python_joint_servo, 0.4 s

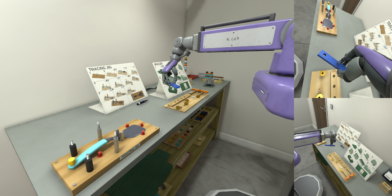R joints 24 88 16 23 -82 -67, 530 -135 168, -22 -10 -97, 71 66 -23, 18, tips 15 30 122, 24 62 123, 6 62 123, -8 29 65, -17 31 56. Torso joints 704. Base. Camera 282 664 358, 43 -84 -32, -89 -46 -1
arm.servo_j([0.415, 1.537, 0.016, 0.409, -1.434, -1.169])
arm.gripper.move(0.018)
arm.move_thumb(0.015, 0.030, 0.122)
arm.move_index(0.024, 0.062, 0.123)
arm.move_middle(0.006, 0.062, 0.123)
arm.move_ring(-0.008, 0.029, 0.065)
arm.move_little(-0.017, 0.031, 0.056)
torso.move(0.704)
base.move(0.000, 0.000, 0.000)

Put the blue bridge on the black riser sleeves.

arm.servo_j([0.235, 1.508, 0.021, 0.577, -1.472, -1.458])
arm.gripper.move(0.003)
arm.move_thumb(0.016, 0.039, 0.119)
arm.move_index(0.023, 0.057, 0.122)
arm.move_middle(0.006, 0.057, 0.121)
arm.move_ring(-0.008, 0.028, 0.064)
arm.move_little(-0.017, 0.031, 0.057)
